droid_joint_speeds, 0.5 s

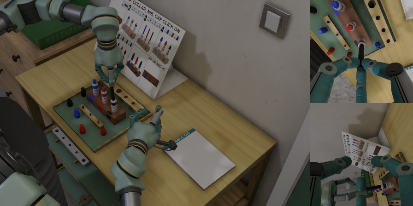R joints 21 59 -36 133 20 -35 -92, 517 -190 205, 84 52 -16, -38 35 -85, 39, tips 0 -28 146, 24 14 147, -24 14 147. L joints 94 15 -87 87 -124 116 33, 518 26 200, 0 0 -100, 100 -1 0, 7, tips 0 9 146, 10 -6 146, -12 -7 146. Torso joints 362. Base. Camera -2 -765 1065, 47 51 -72, 74 -67 1

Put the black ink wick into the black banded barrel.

[0.00, 0.00, 0.00, 0.00, 0.00, 0.00, 0.00, 0.72, 0.000, 0.000, 0.000, 0.000, 0.000, 0.000, 0.000, 0.000, 0.000, -0.22, 0.01, -0.06, 0.02, -0.11, -0.19, 0.10, 1.00, 0.000, 0.000, 0.000, 0.000, 0.000, 0.000, 0.000, 0.000, 0.000, 0.000, 0.000, 0.000, 0.000]
